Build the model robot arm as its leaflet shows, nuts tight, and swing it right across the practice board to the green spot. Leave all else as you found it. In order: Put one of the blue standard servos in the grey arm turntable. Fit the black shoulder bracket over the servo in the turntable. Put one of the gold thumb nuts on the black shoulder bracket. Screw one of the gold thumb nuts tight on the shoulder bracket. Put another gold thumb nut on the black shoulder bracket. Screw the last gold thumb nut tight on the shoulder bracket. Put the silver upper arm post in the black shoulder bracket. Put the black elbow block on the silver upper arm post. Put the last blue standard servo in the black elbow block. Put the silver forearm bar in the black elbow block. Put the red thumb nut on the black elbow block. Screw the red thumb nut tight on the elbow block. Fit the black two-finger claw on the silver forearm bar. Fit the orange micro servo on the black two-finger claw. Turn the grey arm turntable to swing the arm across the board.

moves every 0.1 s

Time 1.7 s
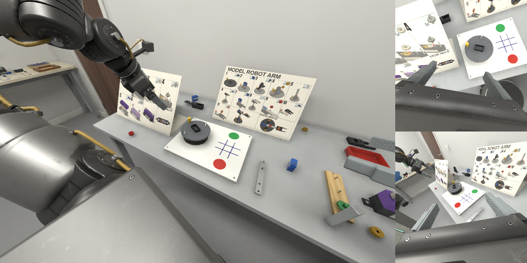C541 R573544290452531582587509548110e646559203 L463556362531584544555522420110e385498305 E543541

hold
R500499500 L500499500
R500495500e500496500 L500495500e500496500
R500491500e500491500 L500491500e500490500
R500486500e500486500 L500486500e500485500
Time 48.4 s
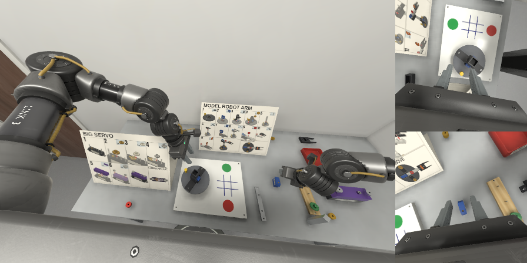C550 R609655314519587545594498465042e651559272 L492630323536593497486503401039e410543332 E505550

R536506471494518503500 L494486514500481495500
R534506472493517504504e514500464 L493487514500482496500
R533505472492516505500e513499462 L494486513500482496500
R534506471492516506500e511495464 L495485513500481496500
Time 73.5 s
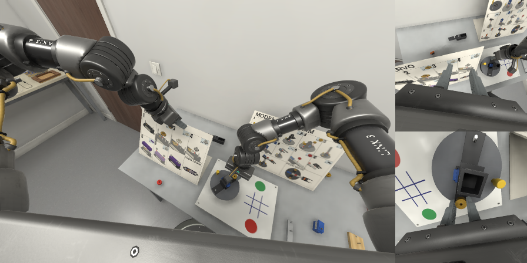C550 R546662313501600501416500555024e593556321 L484595341541586529558500419039e396520321 E505550

R500500500500524500500
R500500500500549500500
R500500500501559501500
R500500500501559501500e504505498
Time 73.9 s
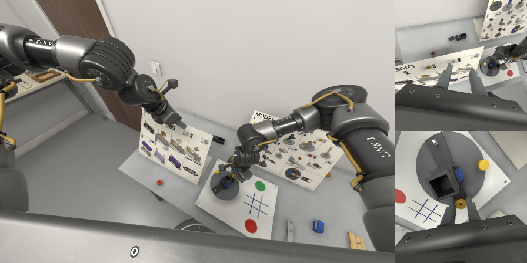C550 R546662313501600500468500595024e595558321 L484595341541586529558500419039e396520321 E505550

R500500500501559500500
R500500500501560500500
R500500500501560501500
R500500500501560501500
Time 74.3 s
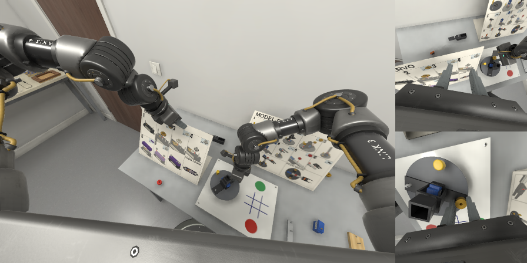C550 R546662312501600500543500590024e597561320 L484595341541586529558500419039e396520321 E505550

R500500500501559500500e503504499
R500500500501560500500
R500500500501560500500
R500500500501559500500
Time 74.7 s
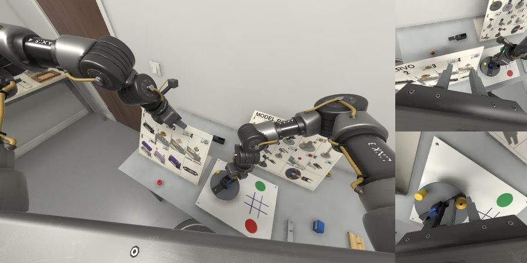C550 R546662313500600500597500525024e598564319 L484595341541586529558500419039e396520321 E505550

R500500500501559500500
R500500500501560500500e502505499
R500500500501559500500
R500500500501560501500
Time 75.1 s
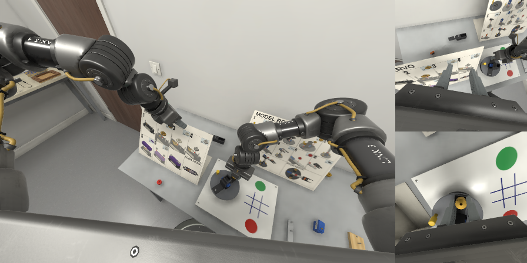C550 R546662313501600501576500435024e599566318 L484594341541586529558500419039e396520321 E505550

R500500500501560501500e503507497
R500500500501560501500e501501499
R501500500501560501500e498495501
R501500500501561500500
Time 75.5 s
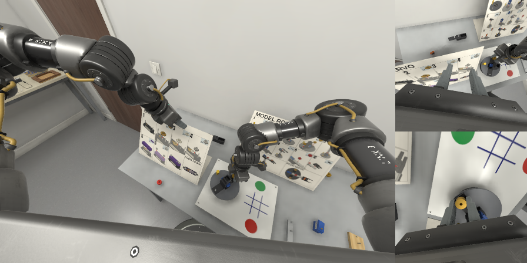C550 R546662313500600501509500400024e600567318 L484595341541586529558500419039e396520321 E505550

R501500500501560500500e502500500
R501500500501559500500
R501500500501560500500e501503499
R500500500501556500510e498496502
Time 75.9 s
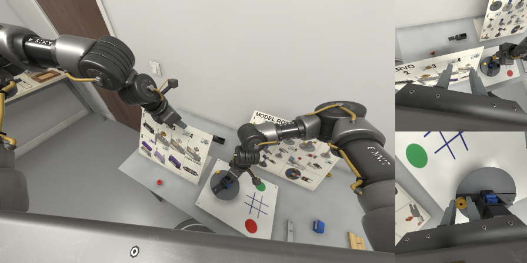C550 R546662313501600500422501437024e600568317 L484595341541586529558500419039e396520321 E505550

R500500500501535500500
R500500500501514500500
hold
R500500500500496500500e499497501
